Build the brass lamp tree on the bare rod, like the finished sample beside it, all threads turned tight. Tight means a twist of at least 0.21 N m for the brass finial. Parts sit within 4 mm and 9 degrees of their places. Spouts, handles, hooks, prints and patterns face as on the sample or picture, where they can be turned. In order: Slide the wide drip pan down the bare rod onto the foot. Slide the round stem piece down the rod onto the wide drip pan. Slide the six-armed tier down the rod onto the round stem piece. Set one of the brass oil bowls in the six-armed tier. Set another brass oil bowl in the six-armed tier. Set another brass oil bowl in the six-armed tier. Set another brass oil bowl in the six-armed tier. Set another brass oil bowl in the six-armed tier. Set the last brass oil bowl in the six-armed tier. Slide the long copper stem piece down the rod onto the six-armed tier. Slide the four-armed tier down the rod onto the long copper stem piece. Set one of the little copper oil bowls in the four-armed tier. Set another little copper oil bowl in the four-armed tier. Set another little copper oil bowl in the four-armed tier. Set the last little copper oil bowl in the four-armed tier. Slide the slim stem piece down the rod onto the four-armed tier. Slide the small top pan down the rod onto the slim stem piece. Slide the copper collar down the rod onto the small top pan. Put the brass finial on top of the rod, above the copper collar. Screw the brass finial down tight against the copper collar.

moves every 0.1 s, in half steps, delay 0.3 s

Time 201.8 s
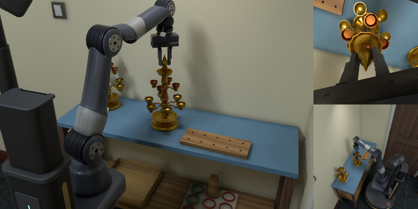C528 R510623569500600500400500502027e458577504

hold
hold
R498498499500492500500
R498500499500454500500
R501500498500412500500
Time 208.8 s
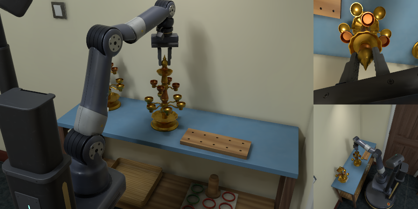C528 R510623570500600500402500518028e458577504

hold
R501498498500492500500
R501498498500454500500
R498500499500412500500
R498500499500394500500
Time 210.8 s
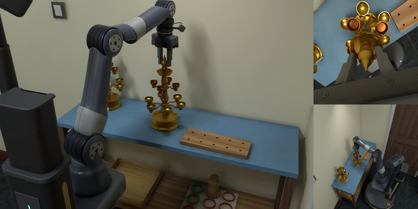C528 R510624570500600500579500439038e458577505

R498498499500390500500
R498498499501390498500
R500500500500390500500
R500498497500390500500
R501500498502392501500
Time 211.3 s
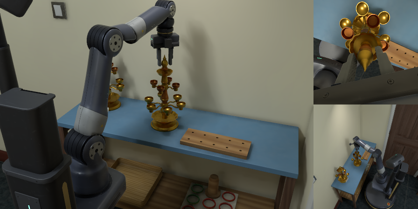C528 R510624570500600500588500547038e458577505

R500498497502388501500
R500500500500390500500
R498498499501390498500
R500500497501390498500
R500498497500398500500
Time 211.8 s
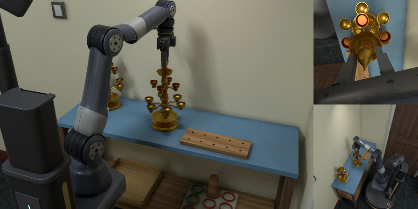C528 R511624570499600500504500600038e458577505

R500498500500436500500
hold
hold
hold
R501500498500500500483
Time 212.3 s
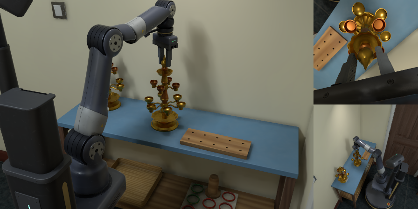C528 R511623570500600500439500579038e458577505

hold
hold
hold
hold
hold
R500498497500526500490
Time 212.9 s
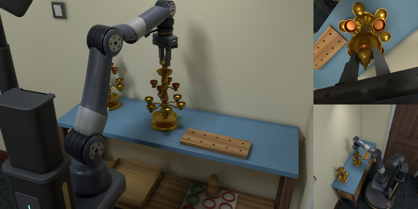C528 R511624570500600500438500579028e458577505

R500498497500570500500
R500500497500600500500
R498500499500610500500
R498500499500608500500
R498500499500610500500
R500500500500608500500
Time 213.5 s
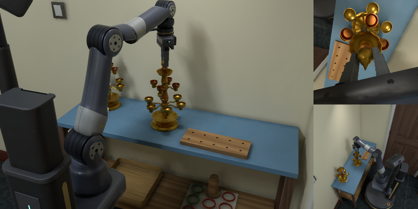C528 R511624569500600500500500600028e458577505

R499500502500610500500
R499500502500612500500
R499500502500612500500
R500500503500610500500
R500500503500608500500
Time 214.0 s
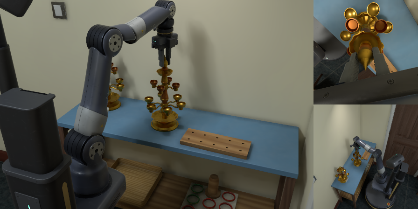C528 R511624569500600500580500560028e458577504

R500500503500608500500
R503500502500610500500
R503500502500610500500
R503500502500610500500
R503500502501610498500
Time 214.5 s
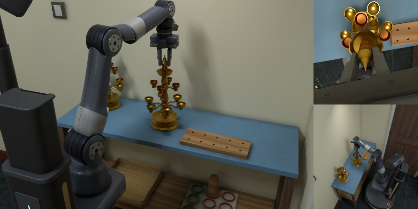C528 R510624569500600500592500461028e458577504

R503500502501610498500
R504500501501608498500
R504500501501610498500
R504500501500610500500
R506500499498610499500
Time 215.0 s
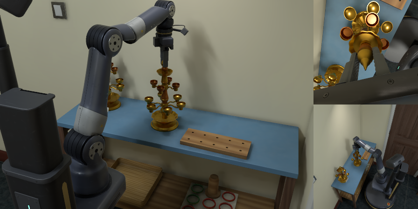C528 R510624569500600500512500401028e458577504

R504500498498610499500
R504500498498610499500
R504500498498610499500
R504500498498612499500
R502500497498610499500
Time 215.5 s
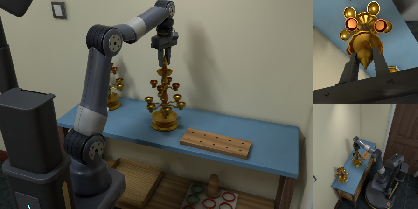C528 R510624570500600500421500439028e458577504

R502500497500608500500
R502500497500584500510
R502500497500540500500
hold
R498498499
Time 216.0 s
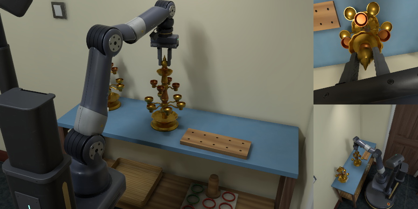C528 R510624570500600500407500536028e458577504

R498498499500476500500
R498498499500432500500
R501500498500400500500
R501500498500390500500
R500498500500390500500
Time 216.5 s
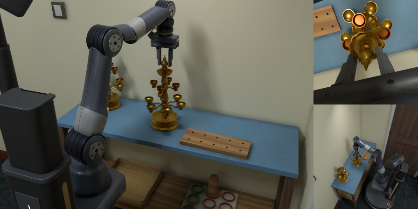C528 R511624570500600500405500532038e458577504

R498498499500390500500
R500500497500390500500
R500500497500390500500
R500498500500388500500
R500498500500392500500
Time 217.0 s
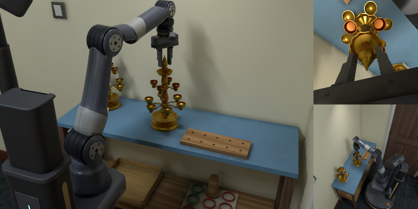C528 R511624570500600500424500435038e458577505

R498500499500390500500
R500500497502388501500
R501498498502390501500
R501498498500392500500
R498500499500390500500
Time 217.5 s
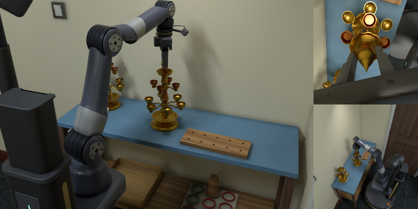C528 R510624570500600500529500404038e458577504

R498500499500392500500
R500498500500390500500
R501498498500390500500
R500500497501390498500
R500500497501390498500
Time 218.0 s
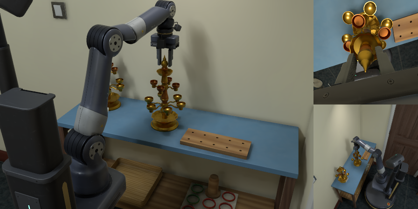C528 R511624570500600500594500466038e458577504

R498498499500392500500
R500500500500390500500
R500500500500388500500
R500498497500388500500
R500498497500390500500
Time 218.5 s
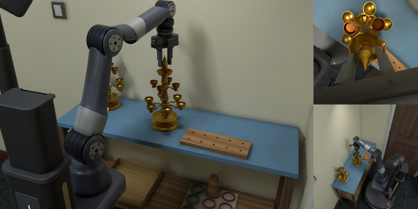C528 R511624570500600500577500564038e458577504

R500498497500392500500
R500500500500392500500
R500500500500392500500
R498498499500416500500
R500498497502458501500
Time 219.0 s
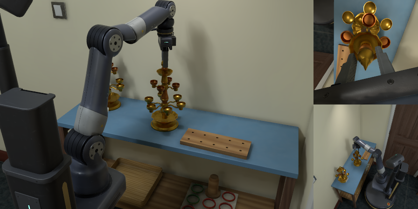C528 R511624570500600499473500596038e458577505

hold
hold
hold
R500500500500500500483
hold
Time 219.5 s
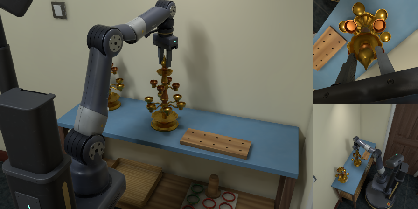C528 R511624569499600500439500579038e458577505

hold
R500498497
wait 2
R500498497500526500490
R500498497500570500500
R500498497498600499500
R498498499498608499500
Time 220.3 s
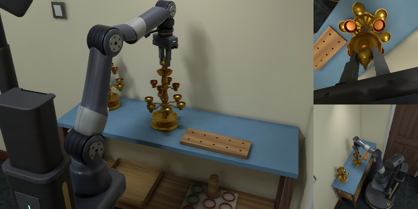C528 R511624570499600500440500580028e458577505

R498498499498608499500
R498498499500610500500
R500498500500612500500
R499498502499610502500
R499498502499608502500
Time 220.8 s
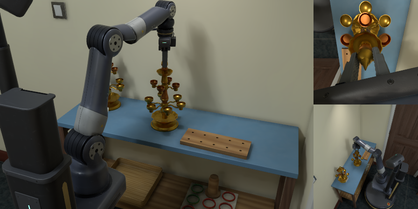C528 R511624569500600500520500598028e458577504

R499498502500610500500
R499498502500608500500
R500498503500610500500
R500498503500610500500
R503498502500610500500
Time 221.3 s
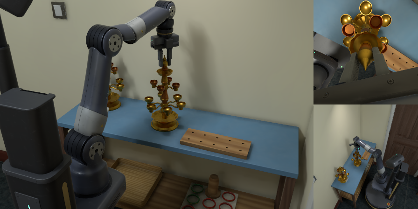C528 R510624569500600500598500522028e458577504

R503498502500610500500
R503498502501610498500
R502500501501610498500
R504498501501610498500
R504498501501612498500
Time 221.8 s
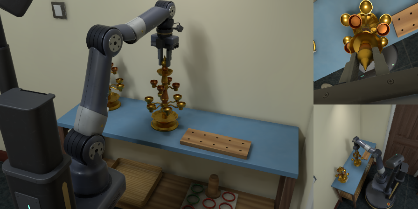C528 R510624569500600499568500427028e458577504

R504498501500612500500
R504498501500610500500
R504498498498610499500
R504498498498610499500
R504498498498612499500
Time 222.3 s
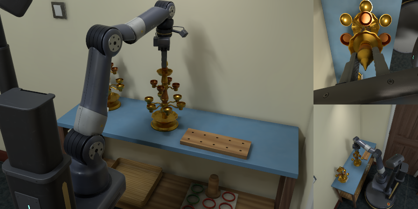C528 R510624570500600500471500404028e458577504

R504498498498612499500
R502498497500610500500
R502498497500608500500
R502498497500610500500
R502498497500584500510
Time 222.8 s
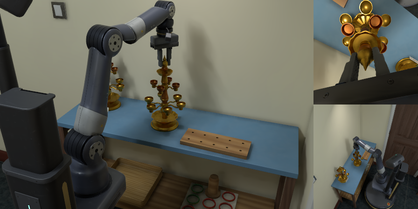C528 R510624570500600500405500467028e458577504

R501498496500542500500
hold
hold
R500500500499474502500
R500500500500430500500
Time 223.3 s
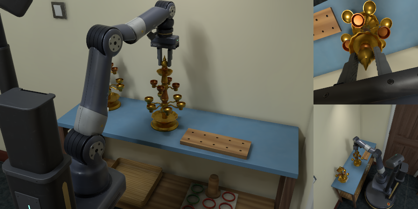C528 R511624570500600500411500545037e458577504

R500500500500400500500
R500498497500390500500
R501500498500390500500
R501498498500390500500
R498498499500390500500
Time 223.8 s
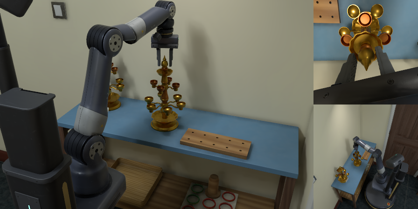C528 R511624570500600500400500492038e458577505

R498500499500390500500
R498500499502390501500
R500498500502390501500
R501498498500390500500
R500500497500390500500
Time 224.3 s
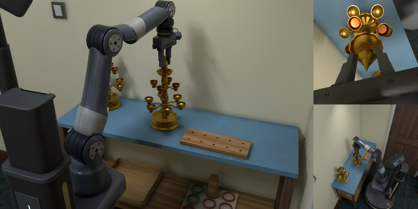C528 R511624570500600500457500410038e458577504

R498500499500390500500
R500498500500390500500
R500498500500390500500
R500500497500390500500
R500500497502392501500
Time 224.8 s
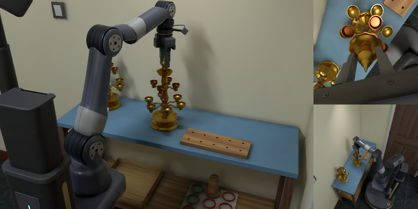C528 R510624570500600500556500417038e458577505

R501498498502392501500
R500498500500392500500
R498500499501388498500
R500500497501390498500
R500498497500390500500
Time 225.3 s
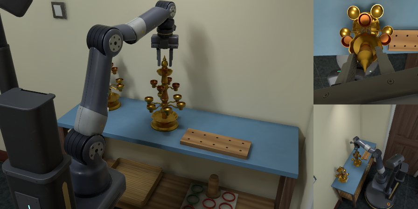C528 R511624570499600500600501507038e458577505

R500498500500390500500
R500500500500390500500
R500500497500392500500
R500498497500388500500
R500498500500390500500
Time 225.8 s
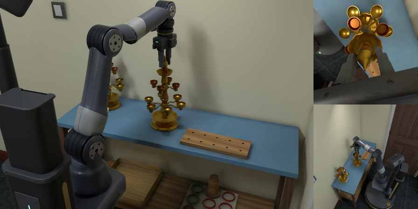C528 R511624570500600500553500585038e458577505

R500498500500390500500
R500500497502416501500
R500500497502460501500
R500498500501490498500
R500498500
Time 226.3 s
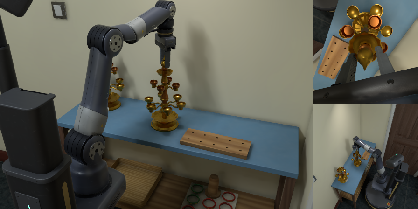C528 R511624570500600499447501585038e458577505

R500498497500500500500
R500500497
hold
R500500500500500500483
hold
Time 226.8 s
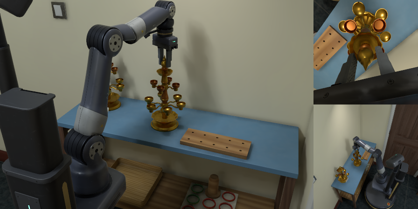C528 R511624569500600500438500579038e458577505

hold
R500498497
R500498497500526500500
R500498497500570500500
R500498497500600500490
